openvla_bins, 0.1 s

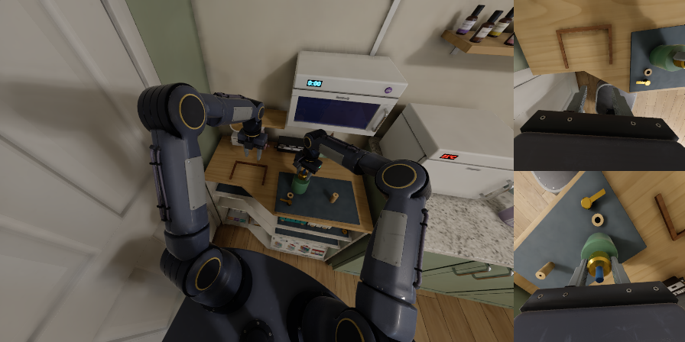R 223 19 825, 0 62 79, -72 -54 43, 41. L -18 -69 758, 0 62 78, 93 29 -23, 46. Base. Camera 787, 0 -62 -79

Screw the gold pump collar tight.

128 128 128 128 150 156 72 128 128 128 128 128 128 107 128 128 128
